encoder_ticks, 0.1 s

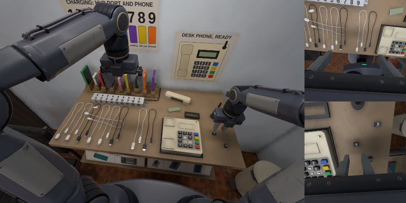R joints 0 19 -5 108 -23 54 10, 418 -269 943, -1 0 -100, -2 -100 0, 28. L joints -27 13 -3 81 -18 94 24, 418 156 1167, 0 0 -100, 0 -100 0, 110. Torso joints 500. Base. Camera 50 9 1511, 66 8 -75, 12 -99 0
2043,2262,1988,3278,1792,2663,2163,28,1744,2201,2010,2970,1848,3112,2315,110,500,0,0,2048

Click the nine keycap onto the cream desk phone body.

2125,2326,2000,3171,1795,2673,2088,28,1744,2201,2010,2970,1848,3113,2316,110,500,0,0,2048
